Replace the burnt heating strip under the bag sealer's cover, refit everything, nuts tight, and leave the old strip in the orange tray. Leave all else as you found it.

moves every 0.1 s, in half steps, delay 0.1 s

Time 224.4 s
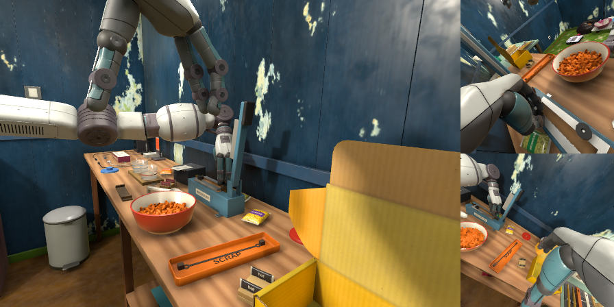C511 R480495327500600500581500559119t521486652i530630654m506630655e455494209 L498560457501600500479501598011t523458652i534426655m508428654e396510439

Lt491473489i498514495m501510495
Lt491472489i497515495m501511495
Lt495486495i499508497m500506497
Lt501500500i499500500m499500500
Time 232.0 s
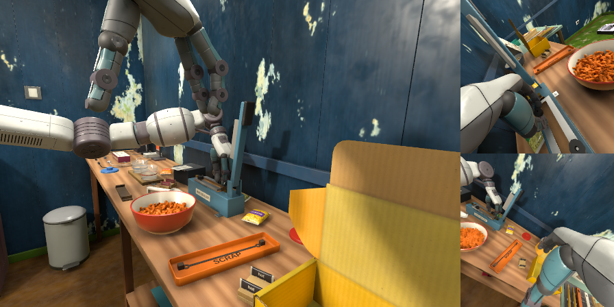C511 R480495327500600500581500559119t521486652i530630654m506630655e455494209 L497561459500600500447500585026t526466653i533414655m507425652e383524451

Li501502500m503483504
Lt498501500m504483504
Lt498501500i500503499m504482504
L498496484498500501500t498501500i500503500m504481505
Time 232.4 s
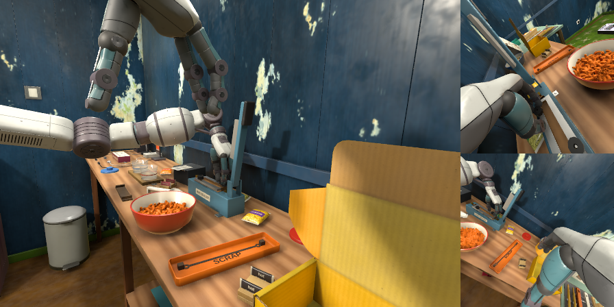C511 R480495327500600500581500559119t521486652i530630654m506630655e455494209 L497560459500600501447500585029t522467653i534414655m508421652e383524451

L498496487500478500500m502492503e472520520
L499500498500450500500m498508499
L498504504500428500500m497511498e431564534
L498504501499414498500m498508499e443590509
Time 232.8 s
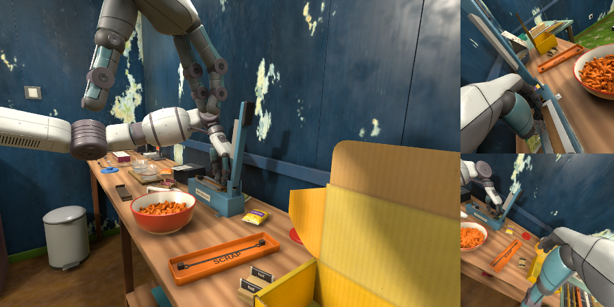C511 R480495326500600500581500559119t521486652i530630654m506630655e455494208 L497560456499600501428499570034t521468653i534417655m510410655e374532456

L499500498499408498500e451588496
L499498498499408498500m500502500
L500498500500414500500
L501500502502426499500
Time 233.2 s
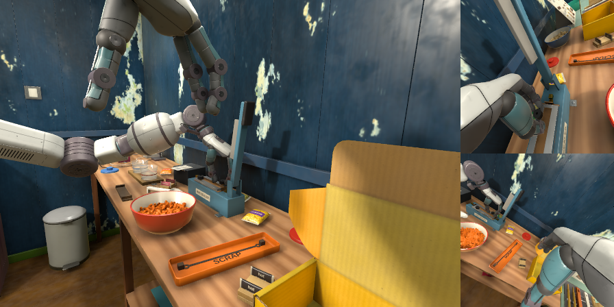C511 R480495327500600500581500559119t521486652i530630654m506630655e455494209 L496560457500600500401500512031t521468653i534417655m509416655e366545456

L502502499502448499500
L502500499502474499500
hold
hold
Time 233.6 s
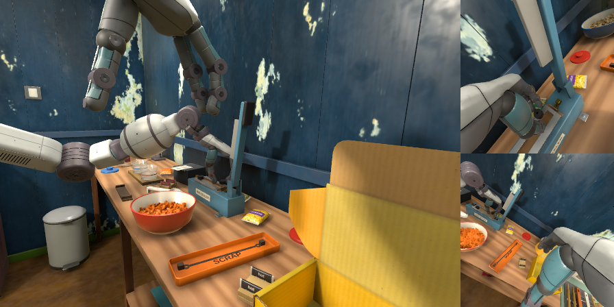C511 R480495327500600500581500559119t521486652i530630654m506630655e455494209 L497560457500600500402500480031t521468653i534417655m509416655e365547455

hold
L500502500500478500500
L500502500498450501500
L500502497500426503500
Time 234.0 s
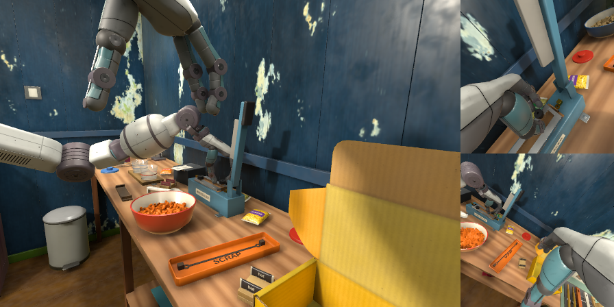C511 R480495327500600500581500559119t521486652i530630654m506630655e455494209 L497560457500600500405500470031t521468653i534417655m509416655e366549453

L502500499501414502500
L503498498503420500500
L502500499503436500500
L502500499503464500500
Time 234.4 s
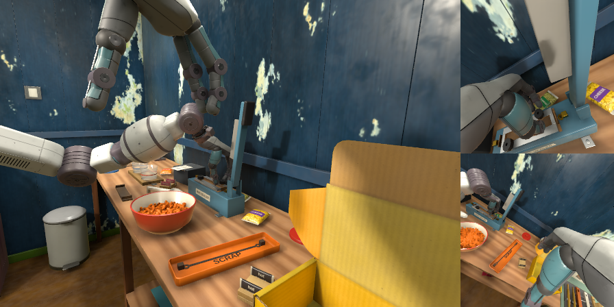C511 R480495327500600500581500559119t521486652i530630654m506630655e455494209 L497560457501600499436500423031t521468653i534417655m509416655e374549446

hold
L500500500501498502500
hold
Lt500499500i500503500m500502500
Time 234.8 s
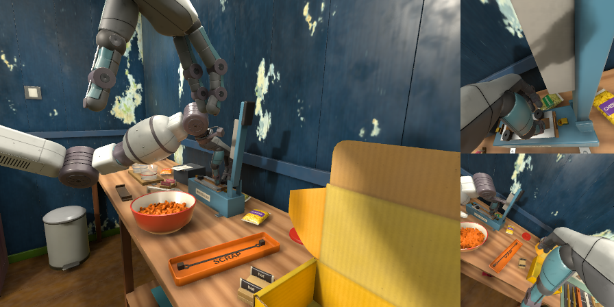C511 R480495327500600500581500559119t521486652i530630654m506630655e455494209 L497560457500600500444500417031t521468653i534417655m509416655e376549445

Lt500495500i500506500m500506500
Lt500492500i500509500m500509500
Lt500490500i500506500m500506500
Lt500494500m500506500
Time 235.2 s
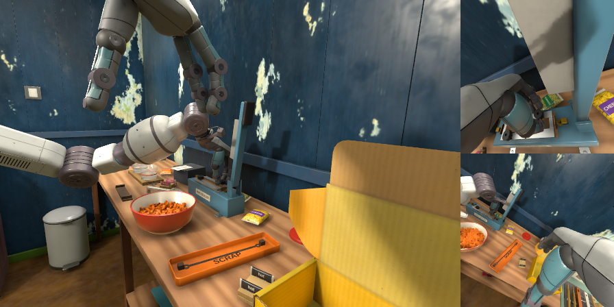C511 R480495327500600500581500559119t521486652i530630654m506630655e455494209 L497560457500600500444500417018t521462653i534423655m509424655e376549445

Lt501496499i499505499m500503499
Lt502484494i498511496m499508496
Lt502479492i497514495m499510494
Lt502480493i498512496m499509496
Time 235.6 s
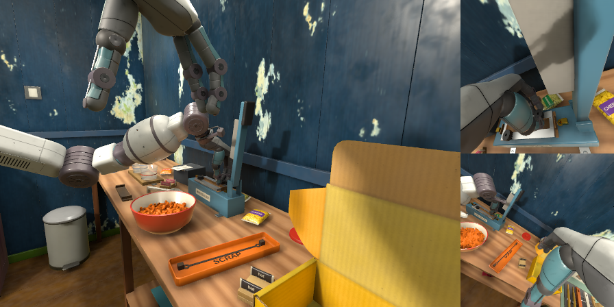C511 R480495327500600500581500559119t521486652i530630654m506630655e455494209 L497560457500600500444500417013t521460653i534425655m509427654e376549444

Lt503478492i498514495m500510496
L498498501500504500500t503477492
L498498501500524500500
L500498500500548500500t502474491i496516495m499511495e469498532
L499498498500572500500t502471489i496517494m499512495
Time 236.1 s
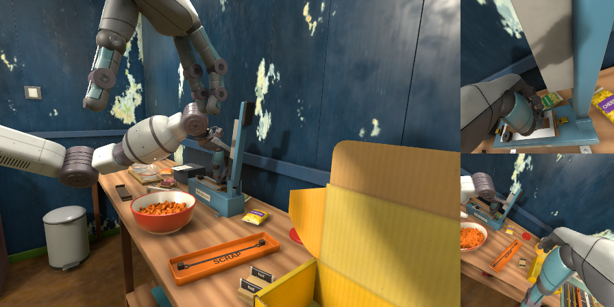C511 R480495327500600500581500559119t521486652i530630654m506630655e455494209 L497560457500600500435500424012t523459653i535426655m509428654e372549448

L499498498499586498500t500468487i496519493m499512494
L499498498499580498500t498470488m499510495
L500498497499564498500t495472489m499507496
L501498494497538500500t493474490m500505498
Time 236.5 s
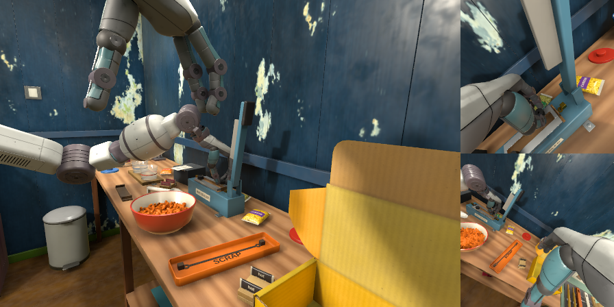C511 R480495327500600500581500559119t521486652i530630654m506630655e455494209 L497560458500600501405500469010t529458653i534422656m508433652e366548454

L501498494497516500500t491475490m500503498
Lt490476490
L500498493t489477491i497521493m501502499
Lt495483494i498516495m501501499
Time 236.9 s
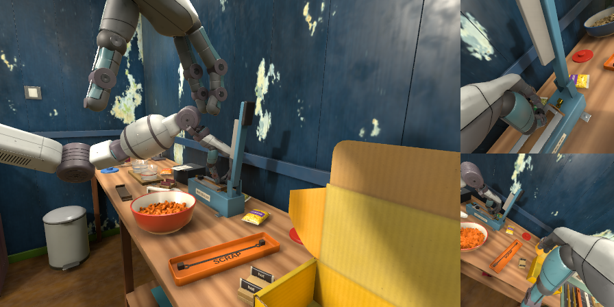C511 R480495327500600500581500559119t521486652i530630654m506630655e455494209 L497560458500600500402500480010t530457652i535422656m508432653e365548455

Lt497494499i499506499m500501500
Lt500501500i499500500m499500500
Li499500500
Lt499501499i500500499m500499499
Li500500499m501498499
Lt499503500i500498499m501496500
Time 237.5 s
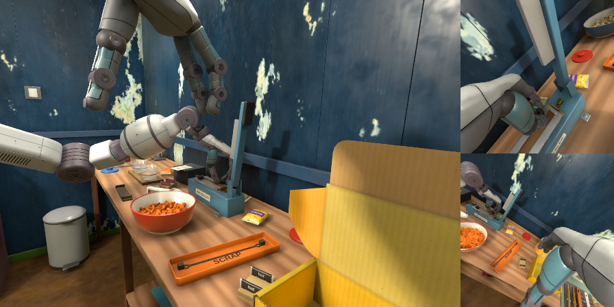C511 R480495327500600500581500559119t521486652i530630654m506630655e455494209 L497560458500600500402500480013t531460652i534419656m507432652e365548455

Lt496507501i499495499m501488501
Lt494510501i499493499m501481502
Lt494509501m502478502
Lt495505500i500498500m501490501
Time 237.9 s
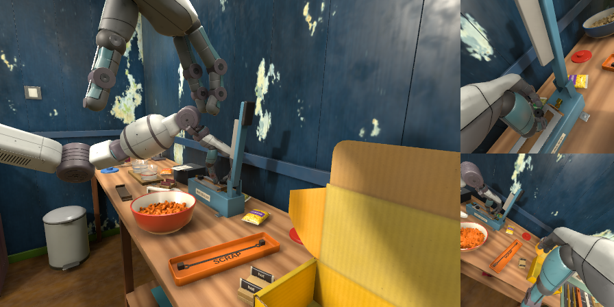C511 R480495327500600500581500559119t521486652i530630654m506630655e455494209 L497560456500600500402500481032t526468653i533413655m508416654e366548454

Lm500499500
Lt498501500m500503500
Lm500503500
hold
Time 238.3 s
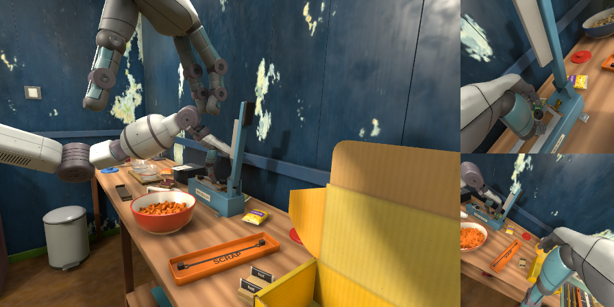C511 R480495327500600500581500559119t521486652i530630654m506630655e455494209 L497560457500600500402500481039t522471653i533412655m509412654e366548454

hold
L500498500
L500484500
L497466500
L482444498
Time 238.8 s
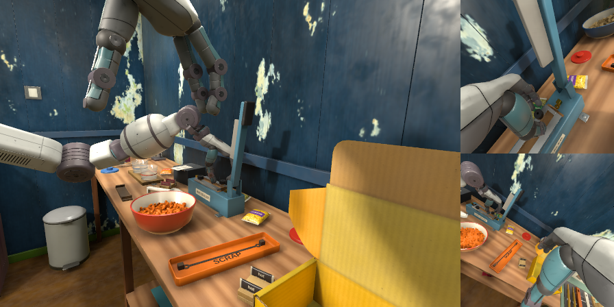C511 R480495327500600500581500559119t521486652i530630654m506630655e455494209 L497558457500600500402500481038t522472653i533412655m509413654e366546455

L461430493e483478524
L431434489500498500500
L406450485500496500500
L394460484498496501500
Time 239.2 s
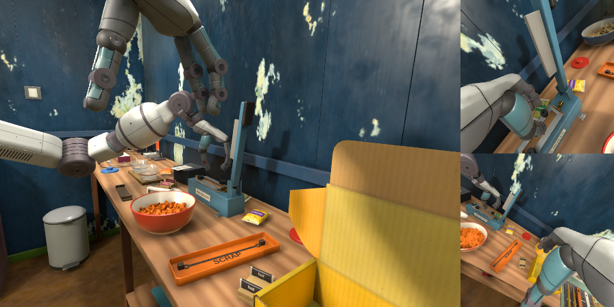C511 R480495327500600500581500559119t521486652i530630654m506630655e455494209 L486545455501600501402501479038t522472653i533412655m509413654e359545461

L392460483498496501500
L392462483
L392462483498496504500
L392460483498496504500e440494530
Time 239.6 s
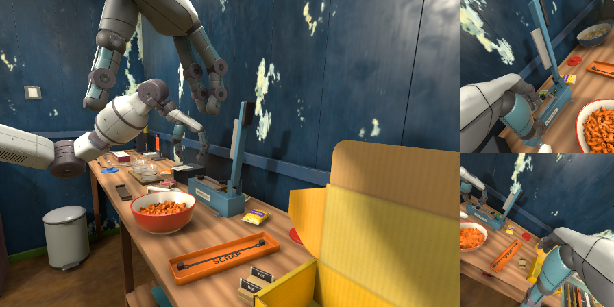C511 R480495327500600500581500559119t521486652i530630654m506630655e455494209 L463537451502600501403502477038t522472653i533412655m509413654e345548467

L392460483500496503500
L394460484
L395462483498498504500e426466540
L401464484498496504500e422452545
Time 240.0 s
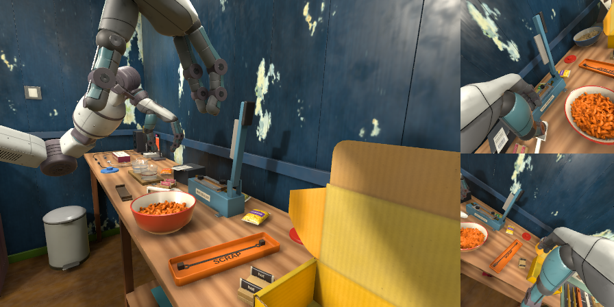C511 R480495327500600500581500559119t521486652i530630654m506630655e455494209 L441528448501600501403502475038t522472653i533412655m509413654e330545474

L412466486e419444545
L435476487e443456530
L457482494498498501500e464474515
L480494497
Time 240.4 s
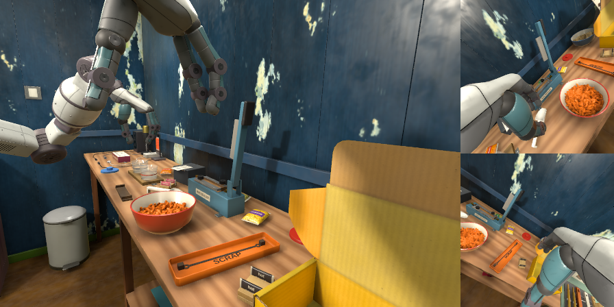C511 R480495327500600500581500559119t521486652i530630654m506630655e455494209 L424522445501600501404501473038t522472653i533412655m509413654e317536481

hold
hold
hold
hold
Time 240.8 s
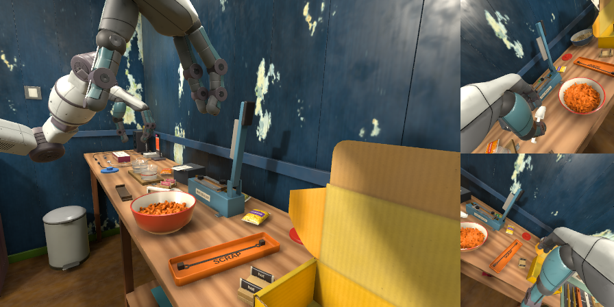C511 R480495327500600500581500559119t521486652i530630654m506630655e455494209 L423521445500600500404500472038t522472653i533412655m509413654e317536481

hold
hold
hold
hold
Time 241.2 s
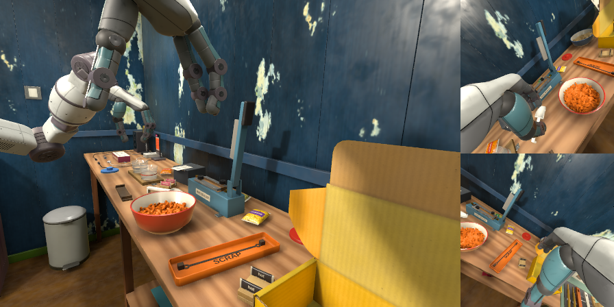C511 R480495327500600500581500559119t521486652i530630654m506630655e455494209 L423521445500600500404500472038t522472653i533412655m509413654e317536481

hold
hold
hold
hold
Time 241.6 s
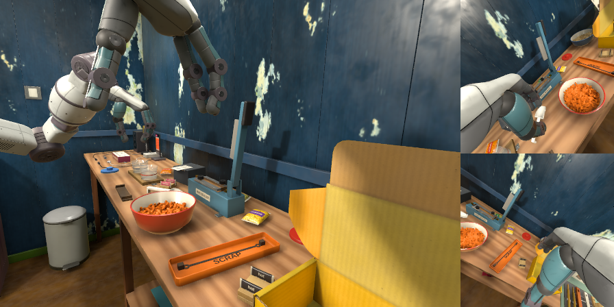C511 R480495327500600500581500559119t521486652i530630654m506630655e455494209 L423521445500600500404500472038t522472653i533412655m509413654e317536481

done
